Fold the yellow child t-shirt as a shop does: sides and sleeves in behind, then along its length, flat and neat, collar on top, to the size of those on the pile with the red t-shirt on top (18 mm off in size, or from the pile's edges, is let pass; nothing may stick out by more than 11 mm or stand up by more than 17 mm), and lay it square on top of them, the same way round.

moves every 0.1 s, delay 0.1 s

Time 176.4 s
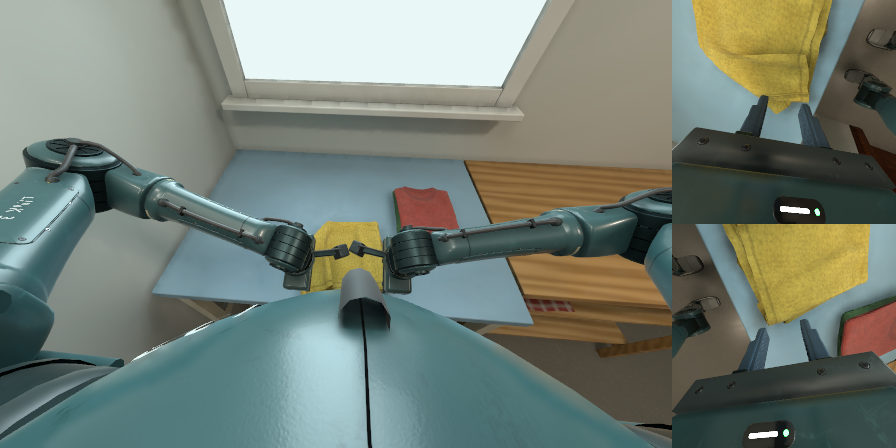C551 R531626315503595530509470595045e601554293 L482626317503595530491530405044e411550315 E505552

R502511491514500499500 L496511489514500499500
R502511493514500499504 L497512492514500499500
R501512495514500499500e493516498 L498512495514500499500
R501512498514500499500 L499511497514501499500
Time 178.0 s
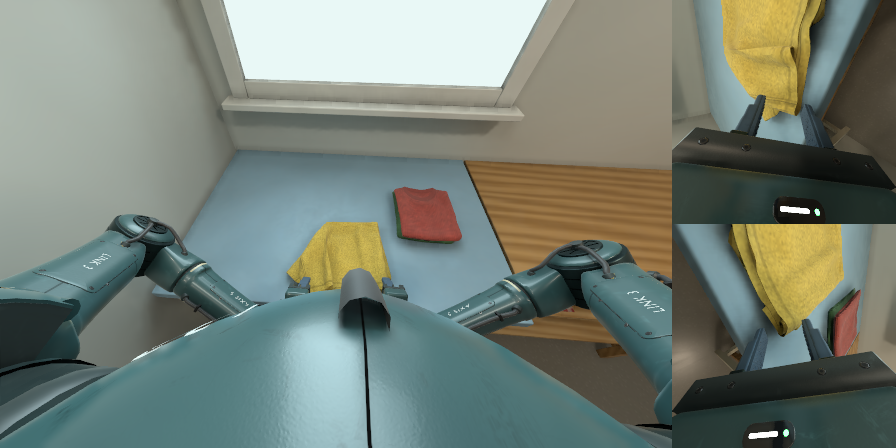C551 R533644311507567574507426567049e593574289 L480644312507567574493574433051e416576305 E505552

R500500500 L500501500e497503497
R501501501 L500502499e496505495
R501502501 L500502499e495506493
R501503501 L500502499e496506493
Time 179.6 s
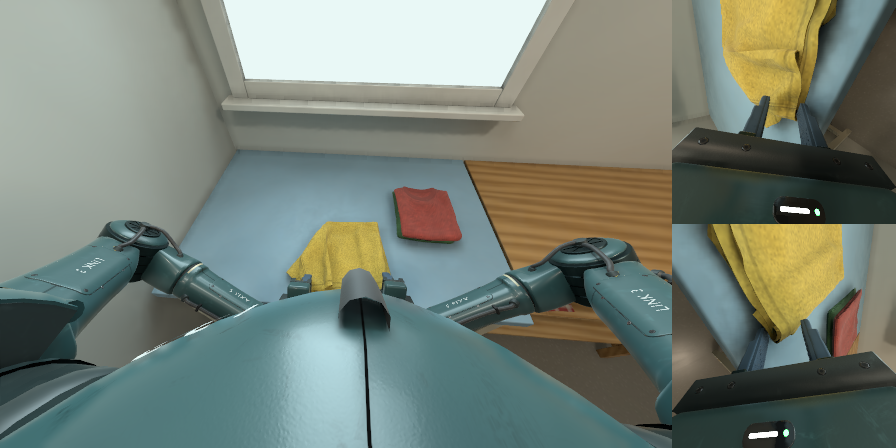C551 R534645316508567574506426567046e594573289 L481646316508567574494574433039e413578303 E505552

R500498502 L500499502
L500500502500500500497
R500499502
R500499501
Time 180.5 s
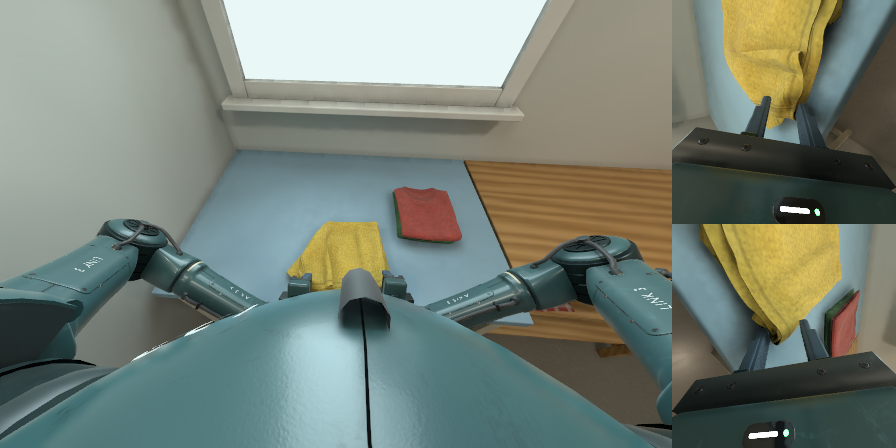C551 R534645317508567574506426567042e594572289 L481646317508567574494574433036e413577304 E505552

R500503498 L500502498
R500503498500499500490 L500502498501500501494
R500503498500499500490 L500503498
R500503499500500500492 L500503498500500500494
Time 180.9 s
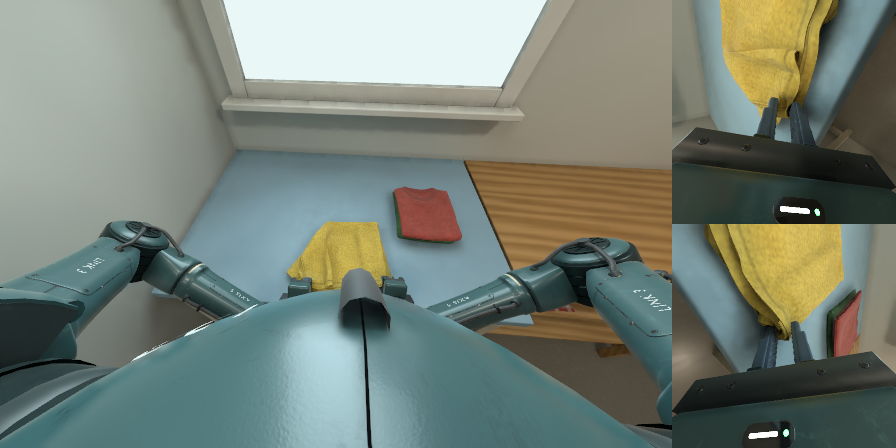C551 R534646316507567574507426567019e594573289 L481646317507567574493575434019e413578303 E505552

R500502499 L500503498
R499502498500500500495 L500502498500500500494
R500502498e498500502 L500502498500500500496
R500502498e498500502 L500502498500500500495
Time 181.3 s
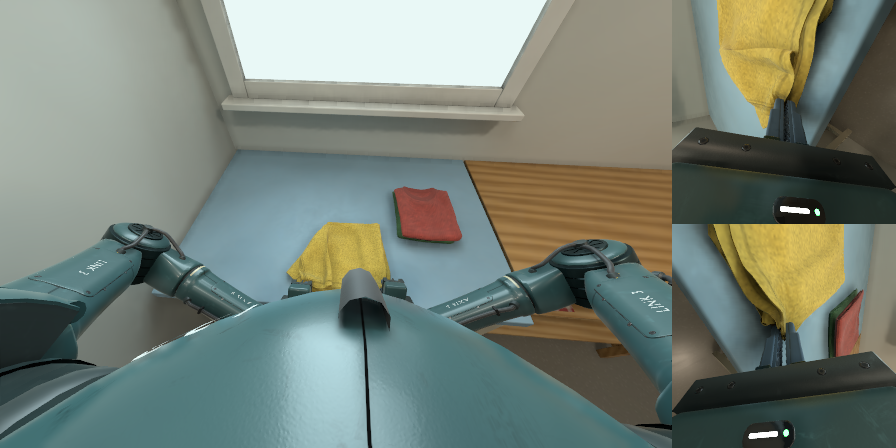C551 R534647316507567574507426567007e594573288 L481647316507567574493575434003e414579303 E505552

R500502498e499500501 L500502498
hold
R500501499 L500501499
hold
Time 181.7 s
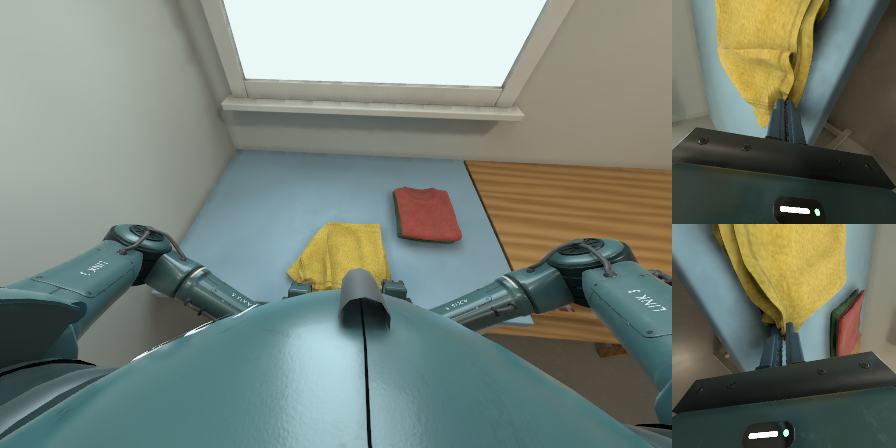C551 R534647315507567574507426567007e594573289 L481648315507567574493575434002e414579302 E505552

hold
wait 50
R500496500 L500495501499500500500
R500491500499500500500 L500490502
R500486502498500500500 L499486503499500500500e497490506
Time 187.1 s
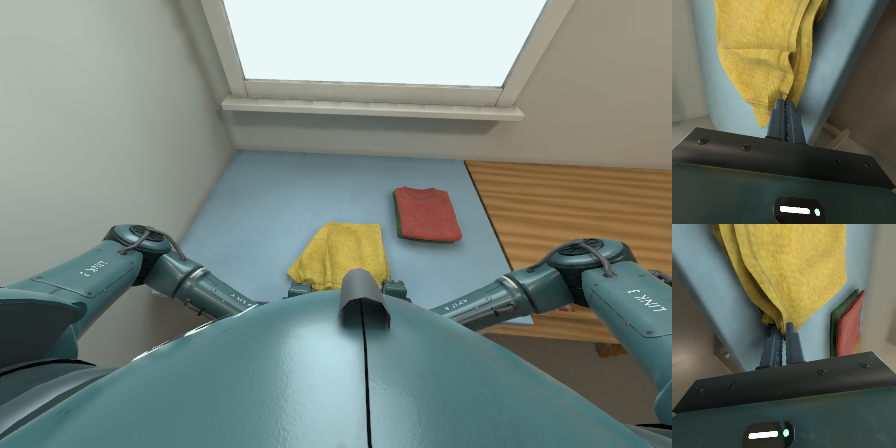C551 R534647315507567574507426567007e594573289 L481648315507567574493574434002e414579302 E505552

R500483503498500500500 L499483503498500500500
R499480503498500500500 L498480505497499500500
R499479504498500500500 L498479507497499500500
R499478505497500500500 L498478508497500500500
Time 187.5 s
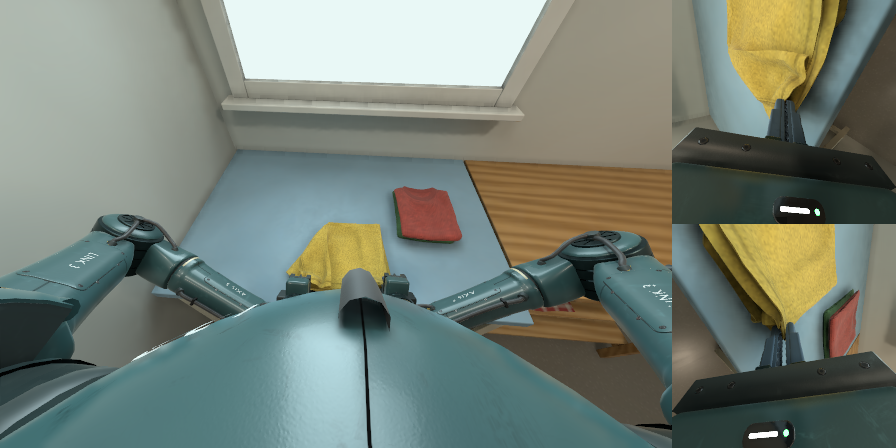C551 R534640316507569572507428569007e596569290 L480641317507569572493572431002e412574305 E505552

R500479507496500500500e505483506 L497478508497500500500
R500481507496500501500e504483505 L497480508497500501500
R499482507497500501500e504485504 L497483509497500501500
R499486506498500500500 L498487508497500500500
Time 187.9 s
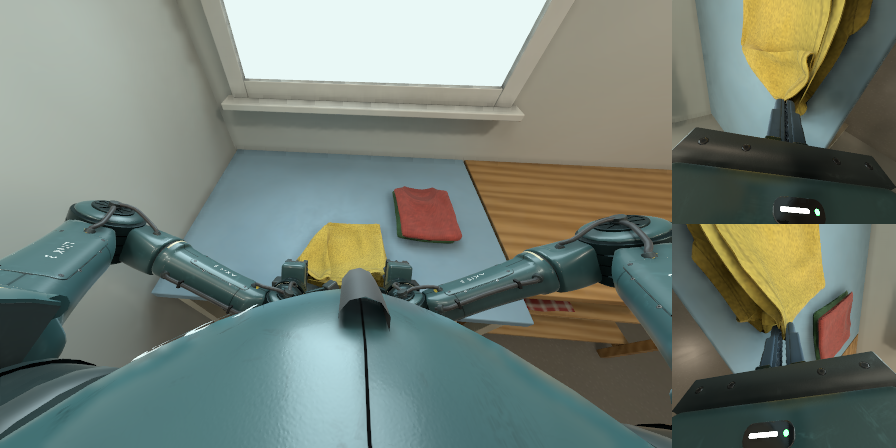C551 R534631318507573569507431572007e598563292 L479632320507572569493569428002e408568307 E505552

R499489504498500500500 L498490505
R500494502 L498494503499500500500
hold
hold
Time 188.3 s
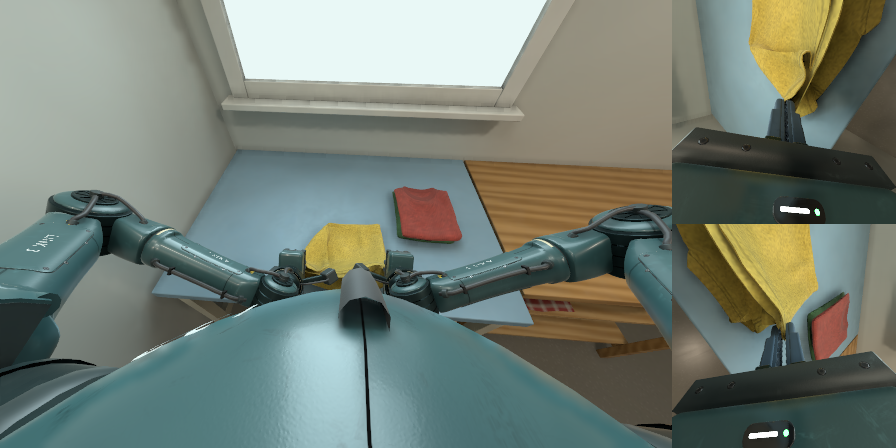C551 R533627320506574566508433574007e599559293 L478628322507574567493567426002e406564307 E505552

hold
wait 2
R500494504499500500500 L499494503499500500500
R500487507498499500500 L498486506497499500500
R500480511496499500500 L497479510495499500500
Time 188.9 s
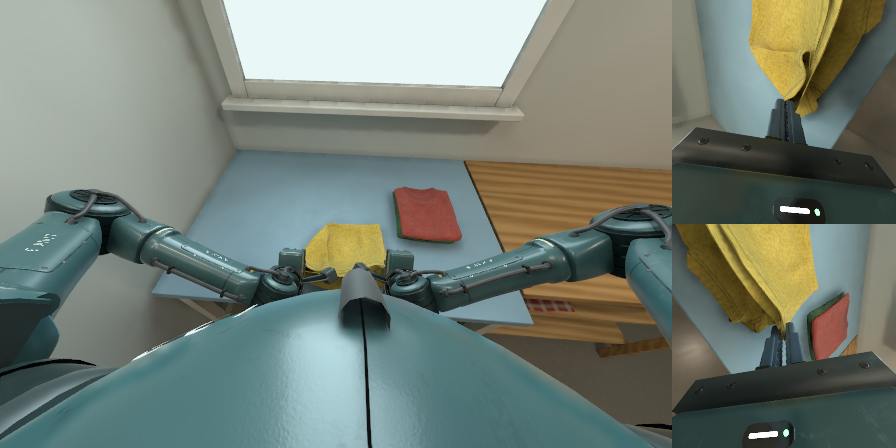C551 R533626321506575566508434574007e599559293 L478627323507575566493567426002e405564308 E505552

R500476514495498500500 L497476513495499501500e493478505
R500473519494498500500 L496473517494498501500e493475505
R501472522493498500500 L495472520493498501500e491474503
R500473525493498500500 L494473524493498500500e490473501
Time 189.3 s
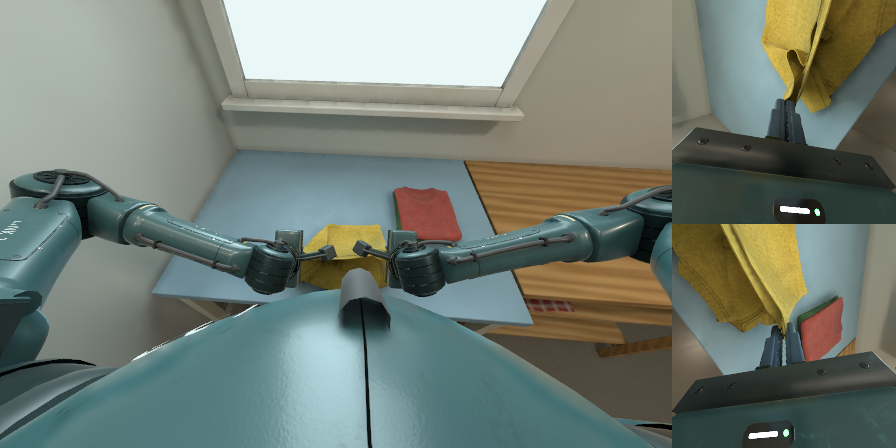C551 R534617326505579561506439579007e602550294 L477617328505579561494561421002e402555309 E505552

R500475528493498500500 L494475526493498500500
R500477530493498501500 L495477528493498500500
R500480530493498501500 L495480529493498500500
R499483529494499500500 L495483529494499500500
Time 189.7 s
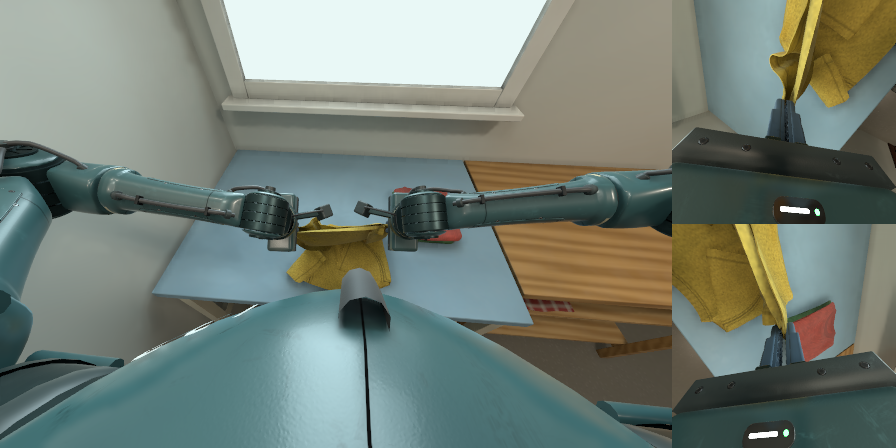C551 R534607338503585553504447585007e603540295 L475607339503585552496552415002e399545310 E505552

R499486527495499500500 L496486527495499500500
R499489523496499500500e494490505 L496490523496499500500
R500493518497499500500e494491505 L498493518496499500500
R500496510 L499496510
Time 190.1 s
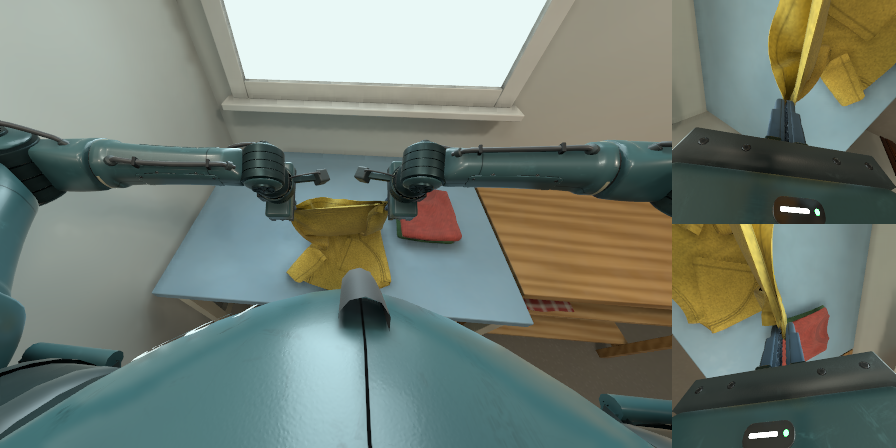C551 R534601348502589546503454589007e601536297 L473601349502589546497546411002e399540310 E505552

hold
R500500500500500500500
hold
hold
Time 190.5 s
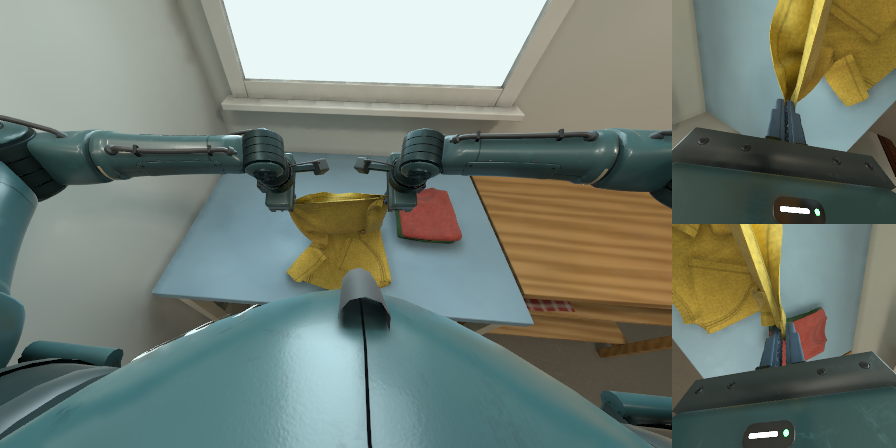C551 R534599352501590544503456590007e600534298 L473599353502590544497544410002e399539311 E505552

R500500500
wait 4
B505500500
B517500500
B534500500
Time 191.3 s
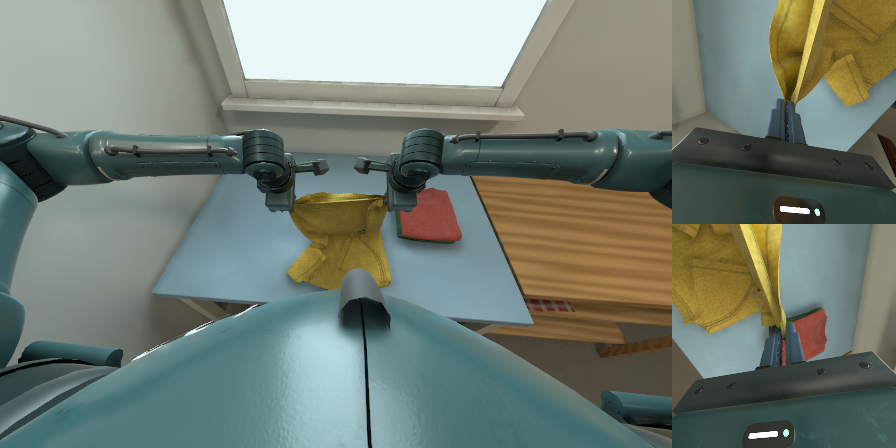C551 R534599352501590544503456590007e600534298 L473599353501590544498544410002e399540311 E505552

B547500500
B555500500
B554500500
B547500500
